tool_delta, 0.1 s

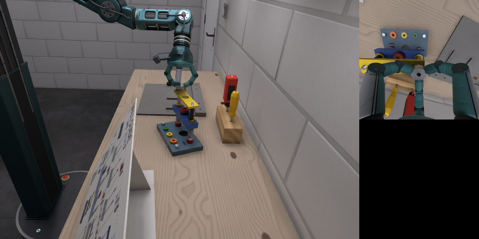R 13 360 852, 0 100 0, 13 0 99, 26, tips 0 -22 136, 18 10 136, -18 11 136. Base. Camera 547, 2 51 86, 100 -4 0

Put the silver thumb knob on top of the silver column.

R500500497500500498485t500501500i500498499m500499499 B500500500
